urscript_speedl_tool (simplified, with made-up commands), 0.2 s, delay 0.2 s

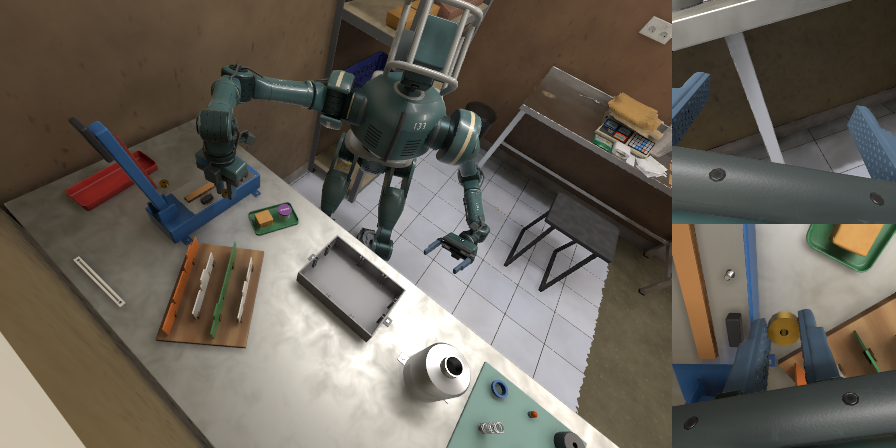R -160 658 525, 1 100 0, 91 -1 -42, 24. L 527 841 490, -80 7 -60, -52 42 74, 110. Base. Camera 1585, 16 81 57, 98 -19 0

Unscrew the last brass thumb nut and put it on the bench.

right: speedl(in_tool([-0.027, 0.046, 0.158, -0.01, -0.02, 0.67]), a=5)
right: rq_move(255)
left: speedl(in_tool([0.000, 0.000, 0.000, 0.00, 0.00, 0.00]), a=5)
left: rq_move(0)
set_base([0.000, 0.000, 0.00])
